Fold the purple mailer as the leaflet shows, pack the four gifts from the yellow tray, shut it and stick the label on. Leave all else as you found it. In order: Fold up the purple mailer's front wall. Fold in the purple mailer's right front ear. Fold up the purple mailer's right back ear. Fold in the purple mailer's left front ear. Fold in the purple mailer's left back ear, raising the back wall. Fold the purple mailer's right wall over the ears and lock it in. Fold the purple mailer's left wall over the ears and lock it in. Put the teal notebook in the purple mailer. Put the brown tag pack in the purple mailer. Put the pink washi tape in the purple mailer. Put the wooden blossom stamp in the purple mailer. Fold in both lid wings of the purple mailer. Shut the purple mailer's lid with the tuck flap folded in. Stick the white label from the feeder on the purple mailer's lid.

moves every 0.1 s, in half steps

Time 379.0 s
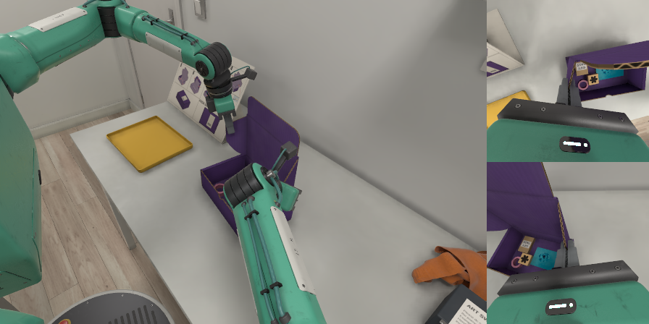C541 R529627370548564560579499439002e519593245 L495622424520598506525501403002e406557471

R478512513504552498500 L501502474501448493500e525496489
R480516512508548494500 L498506475503452487500e522494490
R476524503516536484500 L488514474511462475500
R475530495523524472500e479556524 L478522473517474467500
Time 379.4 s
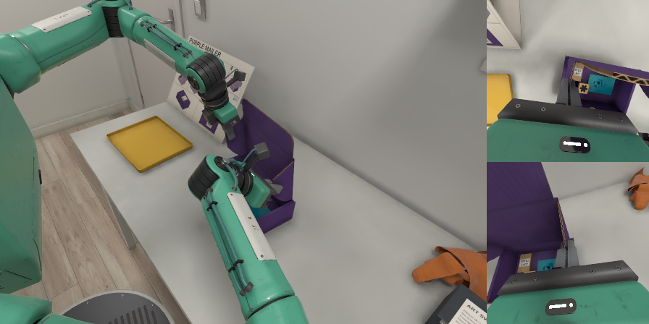C541 R525628373572553545553501415002e518604260 L494624419528594519557499418002e410556469

R476538488526514467500e476552503 L472528474522488461500
R479540485525504464500e473550488 L470534477525498461500
R483540486521498466500e474544481 L473534482525502464500
R488536487517496470500e479534482 L479528488522506471500
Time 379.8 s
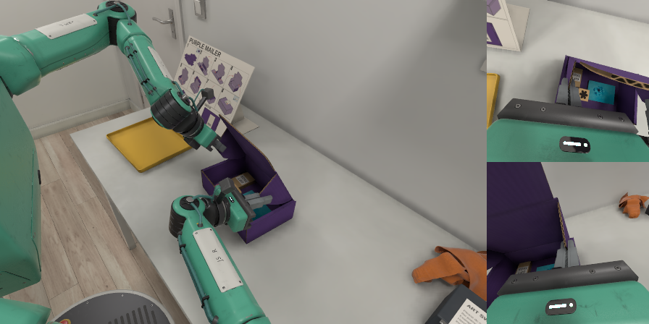C541 R519635370584520550550504414002e512615259 L488632414554576537560497420002e411563469

R495524490507498485500 L489514491511504483500
R500512494500500497500
R500508497
L498498499
